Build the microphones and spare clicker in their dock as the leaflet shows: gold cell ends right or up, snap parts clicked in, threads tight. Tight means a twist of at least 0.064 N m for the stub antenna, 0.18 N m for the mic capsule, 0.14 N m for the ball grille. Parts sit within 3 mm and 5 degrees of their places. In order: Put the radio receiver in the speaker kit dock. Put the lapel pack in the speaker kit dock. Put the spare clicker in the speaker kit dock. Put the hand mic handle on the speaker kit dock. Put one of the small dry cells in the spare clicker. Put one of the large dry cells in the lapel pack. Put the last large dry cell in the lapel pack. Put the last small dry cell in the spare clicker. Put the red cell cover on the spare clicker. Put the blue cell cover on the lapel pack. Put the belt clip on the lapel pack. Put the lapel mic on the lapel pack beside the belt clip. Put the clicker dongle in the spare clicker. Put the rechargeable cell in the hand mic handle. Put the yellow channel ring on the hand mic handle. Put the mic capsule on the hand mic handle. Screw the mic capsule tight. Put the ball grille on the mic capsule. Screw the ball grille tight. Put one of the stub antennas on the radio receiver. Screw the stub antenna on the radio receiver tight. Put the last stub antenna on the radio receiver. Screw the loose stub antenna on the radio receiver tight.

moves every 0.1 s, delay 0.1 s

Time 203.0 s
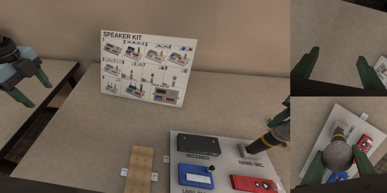C548 R595577287499600499542500409049e647536232 L425570313500600500512500599069e368534264

R501499501500553499500
R501499500500553499500e500497501 Le501500500
R501499500500549499500
R501499500500530500500
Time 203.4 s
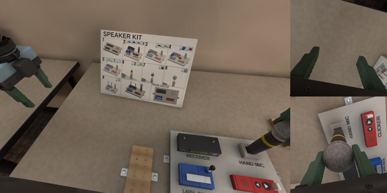C548 R595577286500600499467499406049e647536232 L425570313500600501512500599069e368534264

R501499500500511500500
hold
hold
R501499500499477500513
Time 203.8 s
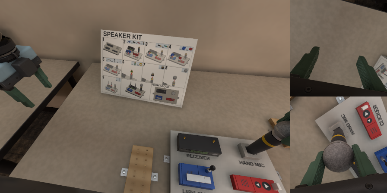C548 R595577287499600499458499409049e647536232 L425570313500600501512499599069e368534264

R501499500499453500500
R501499500500445500500e499500500
R501499500500443500500
R501499500499443500500
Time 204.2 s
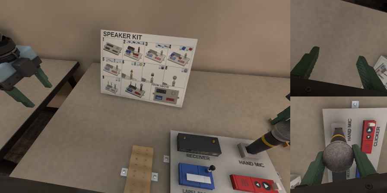C548 R595577287499600500531500405062e647536232 L425570313500600501512499599069e368534264

R500501500499443500500e500500502
R500501500500444500500
R500500499500444500500
R500500499500445500500
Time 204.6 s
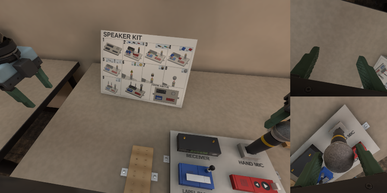C548 R595577287500600499592500460062e647537232 L425571313500600501512500599069e368534264

R500500500500445500500e500500501
R500500500500445500500
R500500500500444500500
R500500500500444500500
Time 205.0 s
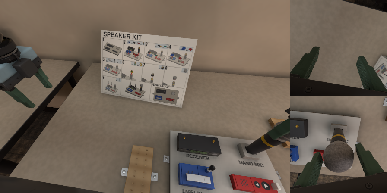C548 R595577286500600499591500541062e647538232 L425570313500600501512500599069e368534264

R500500500500444500500e500499501
R500500500499444500500
R500500500499445500500
R500500500500445501500
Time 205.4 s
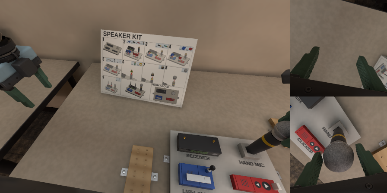C548 R595577286500600499531501595062e647538233 L425570313500600501512499599069e368534264

R500500500500444501500e500499500
R500500500500445500500
R500500500500445500500
R500500500500444500500
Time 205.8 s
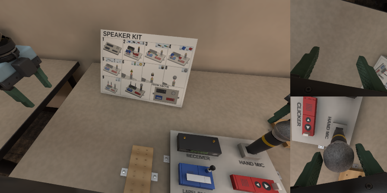C548 R595577286500600499450500587062e647538232 L425570313500600501512499599069e368534264

R500500500500445500500e501499499
R500500500499445500500
R500500500499452500460
R500500500500491500460
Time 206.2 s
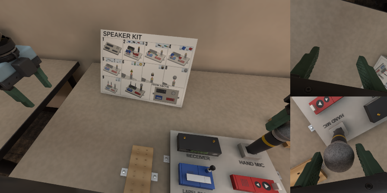C548 R595577286500600499403500526058e647538233 L425570313500600501512499599069e368534264

R500500500500532500460
R500500500500551500490
R500500500500556499490e501496499
R500500500501556499490
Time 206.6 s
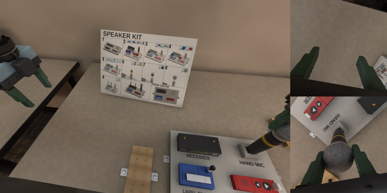C548 R595577286500600499437501578048e647538233 L425570313500600501512499599069e368534264

R500500500501555500500
R500500500500556500500
R500500500500556500500
R500500500501555500500e501497499
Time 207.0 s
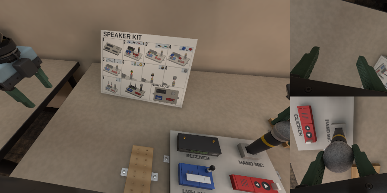C548 R595577287500600499515501599048e647538233 L425570313500600500512500599069e368534264

R500500500501556500500
R500500500500556499500
R500500500500555499500
R500500500501555499500e501497499
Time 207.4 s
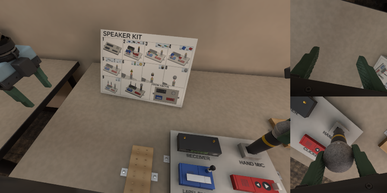C548 R595577286499600499584501555048e647537232 L425570313500600501512499599069e368534264

R500500500501555499500
R500500500500555499500
R500500500500556499500
R500500499500556499500e500497499 Le500500499
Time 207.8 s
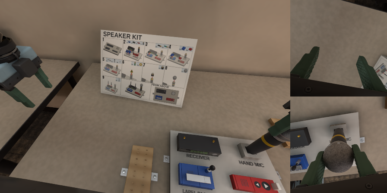C548 R595577287499600499597501475048e647537232 L425570313500600500512500599069e368534264

R500500499500556499500
R500500500500555499500
R500500500499555499500
R500500500499555499500e499498501
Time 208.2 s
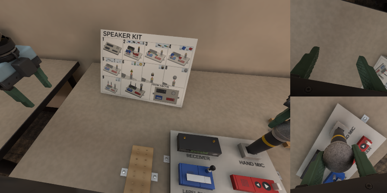C548 R595577286499600500547500412048e647536232 L425570313500600501512499599069e368534263

R500500499500555499500
R500500499499556499500
R500500500499552500500
R500500500500532500500e500497499 Le500500499
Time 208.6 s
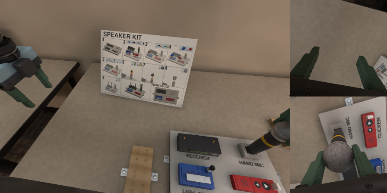C548 R595577286500600499468499405048e647536232 L425570313500600500512500599069e368534263

R500500500500512500500 Le500503501
hold
hold
R500500499500477500513
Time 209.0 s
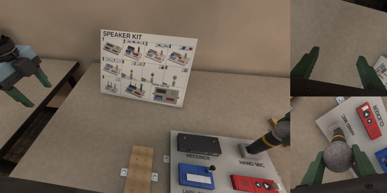C548 R595577286500600499458499409048e647535232 L425570313500600501512499599069e368534264

R500500500499454500500
R500500500499445500500
R500500500500444500500
R500500500500444500500e499500499
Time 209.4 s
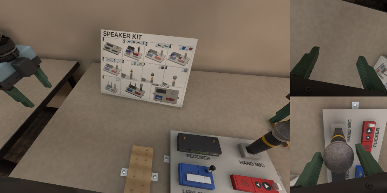C548 R595577286500600499531499405061e647536232 L425570313500600501512500599069e368534264

R500500500500444500500
R500500500500445500500
R500500500499445500500
R500500500499444500500e501499501
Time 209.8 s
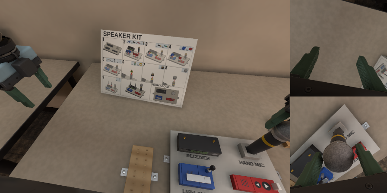C548 R595577286500600499591500459061e647537232 L425570313500600501512500599069e368534264

R500500500500444500500
R500500500500444501500
R500500500499444500500
R500500500500444500500
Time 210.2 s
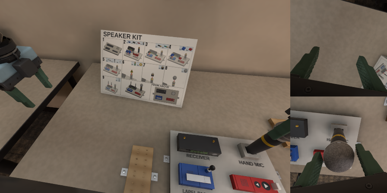C548 R595577286500600499591500541061e647538233 L425570313500600500512500599069e368534264

R500500500500444500500e501499499
R500500500500445500500
R500500500500444501500
R500500500499444501500
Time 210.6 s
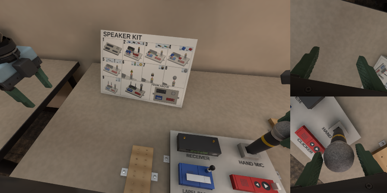C548 R595577286500600499531501595061e647538232 L425570313500600501512499599069e368534264

R500500500499445500500
R500500500500445500500e500498501
R500500500500444500500
R500500500500444500500
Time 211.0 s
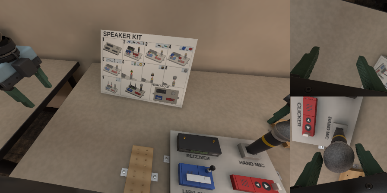C548 R595577286500600499450501587061e647538232 L425570313500600501512499599069e368534264

R500500500500444500500
R500500500500445500500
R500500500500452500460e500499500
R500500500499491500460
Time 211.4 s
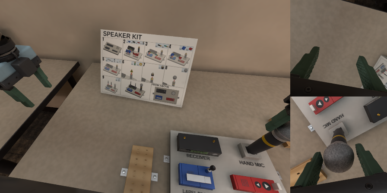C548 R595577286500600499403500525055e647538233 L425570313500600501512499599069e368534264

R500500500500533500460
R500500500500552500490
R500500500500555500490e501496499
R500500500500556500490
